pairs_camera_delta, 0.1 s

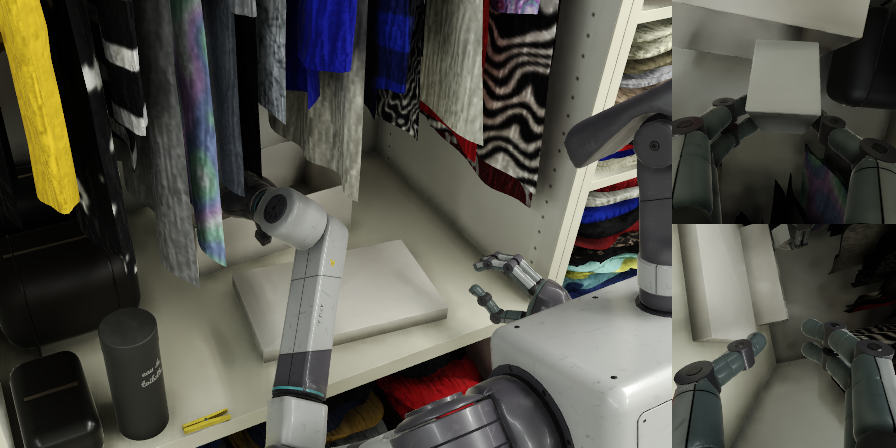R 235 88 1223, -79 -40 46, 15 -86 -49, 32, tips 0 -25 145, 12 24 146, -12 24 146. L -203 -70 1300, -59 -26 76, -79 40 -47, 44, tips 0 30 145, 12 -31 147, -12 -31 147. Camera 910, 4 -80 -60

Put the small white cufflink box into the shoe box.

R: position x=+0 y=+0 z=+0 rotation rx=+0.1 ry=+0.0 rz=+0.0 grip=-1 thumb thumb_x=+0 thumb_y=+1 thumb_z=+0 index index_x=+0 index_y=+0 index_z=+1 middle middle_x=+0 middle_y=-1 middle_z=+0 | L: position x=-8 y=-22 z=+24 rotation rx=+0.3 ry=+2.9 rz=+4.1 grip=-15 thumb thumb_x=+0 thumb_y=-17 thumb_z=-5 index index_x=+0 index_y=+14 index_z=-3 middle middle_x=+0 middle_y=+14 middle_z=-3
